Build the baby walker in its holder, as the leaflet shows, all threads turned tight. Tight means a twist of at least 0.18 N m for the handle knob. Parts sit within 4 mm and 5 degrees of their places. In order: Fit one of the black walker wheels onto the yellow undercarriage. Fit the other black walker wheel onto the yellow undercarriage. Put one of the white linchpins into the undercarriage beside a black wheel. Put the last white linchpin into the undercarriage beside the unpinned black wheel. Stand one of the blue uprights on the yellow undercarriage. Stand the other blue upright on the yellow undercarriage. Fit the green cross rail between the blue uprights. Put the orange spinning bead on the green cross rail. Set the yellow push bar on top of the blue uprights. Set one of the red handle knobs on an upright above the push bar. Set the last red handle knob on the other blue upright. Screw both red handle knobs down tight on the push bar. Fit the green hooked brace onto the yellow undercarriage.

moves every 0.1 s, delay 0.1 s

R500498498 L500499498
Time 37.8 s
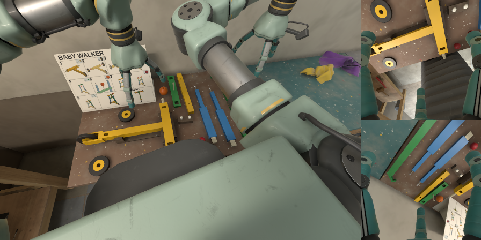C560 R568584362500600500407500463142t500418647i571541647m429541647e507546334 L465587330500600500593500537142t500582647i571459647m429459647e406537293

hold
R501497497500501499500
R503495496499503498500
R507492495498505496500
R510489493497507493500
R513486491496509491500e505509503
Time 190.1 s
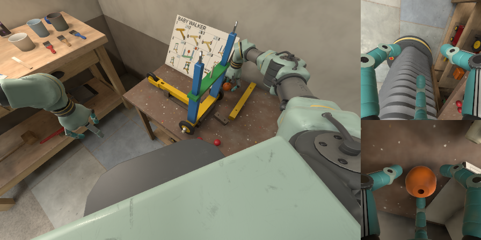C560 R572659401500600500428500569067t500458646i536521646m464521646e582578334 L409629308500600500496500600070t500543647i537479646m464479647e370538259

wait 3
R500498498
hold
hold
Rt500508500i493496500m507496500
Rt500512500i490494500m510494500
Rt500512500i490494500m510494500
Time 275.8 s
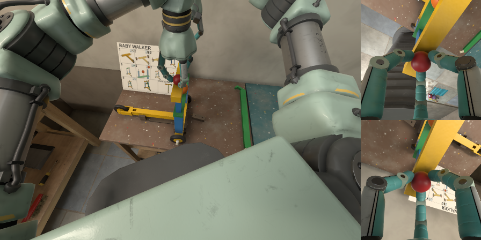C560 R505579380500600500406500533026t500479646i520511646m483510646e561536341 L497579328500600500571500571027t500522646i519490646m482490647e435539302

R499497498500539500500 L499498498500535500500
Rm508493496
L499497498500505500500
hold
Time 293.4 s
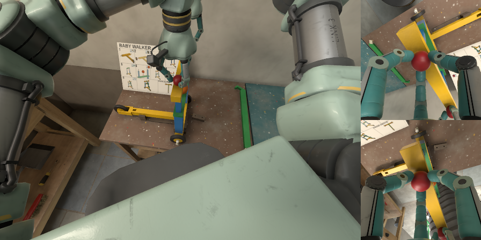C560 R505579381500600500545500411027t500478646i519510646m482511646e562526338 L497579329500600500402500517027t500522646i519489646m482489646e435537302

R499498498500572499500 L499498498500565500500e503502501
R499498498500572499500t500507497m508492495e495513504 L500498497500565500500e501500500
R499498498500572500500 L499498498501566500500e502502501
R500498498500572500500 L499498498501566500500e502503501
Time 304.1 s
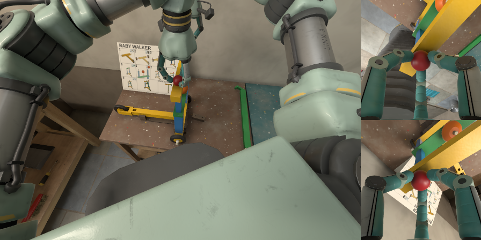C560 R505579381500600500401500484027t500478646i519508645m484513646e562533340 L497579329500600500562500579027t500521646i519489646m481490646e435539302

R499499498500560500500i490500496m504487496 L499498498501559500500e502502501
R499499498500539500500 L499498498501539500500t500494498i492508496m511503496
Lt500495498i495508496m510501496
Rt500508496i493498497m506491496 L499498498t500494498i494509496m512501496
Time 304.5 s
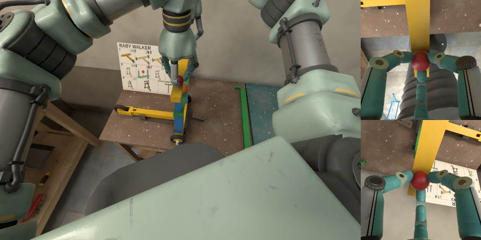C560 R505579381500600500410500544026t500477646i517511645m481509646e561535341 L497579329500600500596500529026t500521646i517488646m481491646e435539302

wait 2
Rt500506498i494498498m505494497 Lt500495498i495507497m509501497
Rt500502499i498499499m502498499 Lt500498499i498502499m503500499
Rt500499500i501500500m499500500 Lt500501500i501500500m499500500
Rt500498500i502501500m498501500 Lt500502500i502499500m498499500
Rt500497500i503502500m497501500 Lt500503500i503498500m497498500
Lt500503500
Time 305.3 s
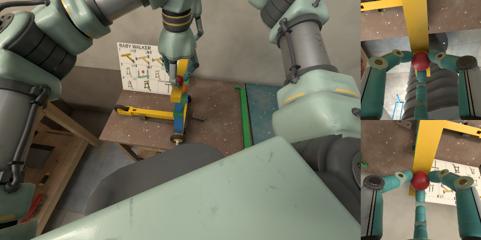C560 R505579381500600500411500546030t500476646i519511645m480510646e561536341 L497579329500600500596500527030t500523646i519488646m479490646e435540302

Rt500499500i501501500 Li503499500m498498500
Rt500499500i502501500m498502500 Lt500502500i503499500m498498500
Ri502501501 L499499498500497500500t500502500
Ri503501501m498502500 L499499498500481500500
R500498498500499500500t500499501 L499499498500463500500
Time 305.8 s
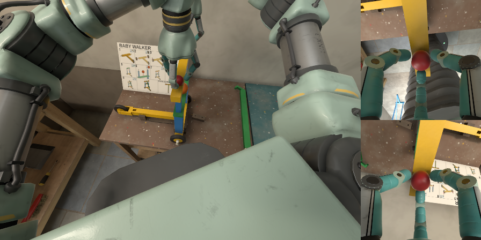C560 R505579381500600500411500546036t500473646i522513645m477512646e561536341 L497579329500600500596500527038t500527646i523486646m476487646e435540302

R500498498500498500500m499501501 L499498498500448500500
L500498498500442500500
R499498498500498500500 L500498498500440500500t500500501
R499498498500498500500 L500498499500440500500
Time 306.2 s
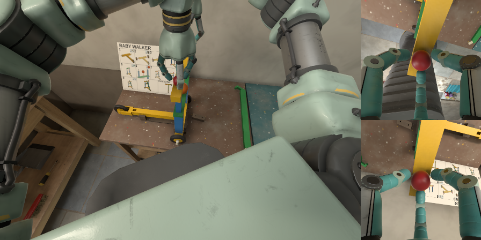C560 R505579381500600500411500545039t500472647i523514646m475513647e561536341 L497579329500600500574500568039t500528646i523486646m476487646e434533301

R499498498500498500500 L499499499500439499500m500499500
R499499498500498500500 L499499499500442499500
L498499498500458500500
L499498498500476500500
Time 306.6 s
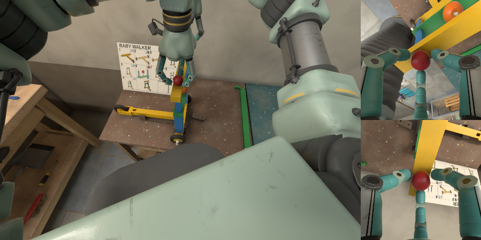C560 R505579381500600500410500543039t500472647i523514646m475513647e561535341 L497579329500600500516500599039t500528647i524486646m476486646e434524298

hold
hold
hold
hold
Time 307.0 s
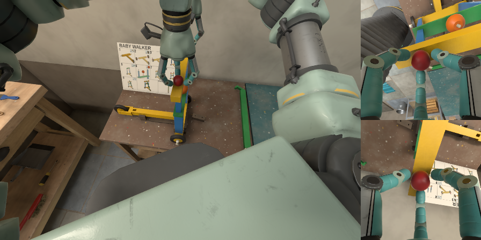C560 R505579381500600500409500542039t500472647i523514646m475513647e561536341 L497579329500600500495500600039t500528647i524486646m476486646e434521297

Rt500509500i494496501m508496500 Lt500491500i494504501m506504501
Rt500503500i499500500m503499499 Lt500488500i491506501m509506501
Rt500505498i494497498m508496497 Lt500494499i491506500m509506500
Rt500501500i495497500m505497500 Lt500497499i498501499m502501499
Rt500501500i497498501m501500501 Lt500494497i495503497m506503497
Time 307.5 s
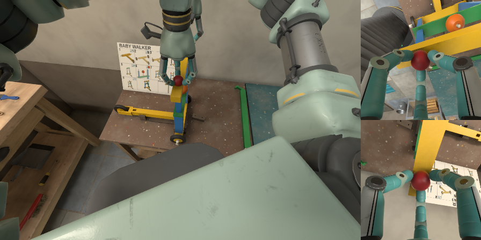C560 R505579381500600500409500542030t500477647i520512646m480511646e561536341 L497579329500600500495500600028t500522648i519488648m480489648e434521297

Rt500501500i501500500m501500500 Lt500490496i491506495m510505495
Rt500505498i496498497m505497497 Lt500488495i488508494m513507494
Rt500506497i494497496m507496496 Lm512507494
L499499498500511500500
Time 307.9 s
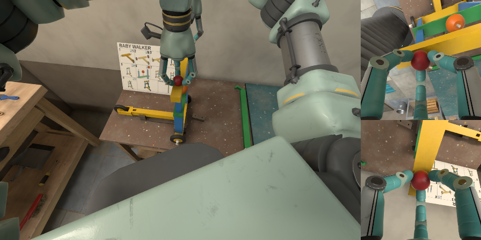C560 R505579381500600500409500542028t500477647i519511646m481511647e561535341 L497579329500600500495500600027t500521647i519489647m481489647e434521297

Rt500506498i493496497m507496497 L499498497500529500500
R500498497500501500500 L499498498500547500500
L499498498500557500500
L499499498501561500500i491510495m514503495
